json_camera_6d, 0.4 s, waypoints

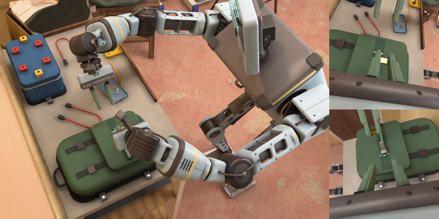R -199 -19 1199, 30 92 26, -87 37 -32, 34. L -138 60 1160, -40 -19 90, 88 -37 31, 15. Base. Camera 1173, 6 -57 -82
{"right": {"position": [-0.199, -0.019, 1.199], "rotation": [0.385, 0.128, -0.914, -0.873, 0.372, -0.316], "gripper": 0.034}, "left": {"position": [-0.138, 0.060, 1.160], "rotation": [-0.274, -0.910, -0.311, 0.876, -0.370, 0.308], "gripper": 0.015}, "base": [0.000, 0.000, 0.000]}

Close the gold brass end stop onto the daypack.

{"right": {"position": [-0.218, -0.054, 1.209], "rotation": [0.385, 0.130, -0.914, -0.873, 0.373, -0.314], "gripper": 0.034}, "left": {"position": [-0.171, 0.048, 1.206], "rotation": [-0.270, -0.912, -0.310, 0.875, -0.367, 0.317], "gripper": 0.000}, "base": [0.000, 0.001, 0.000]}
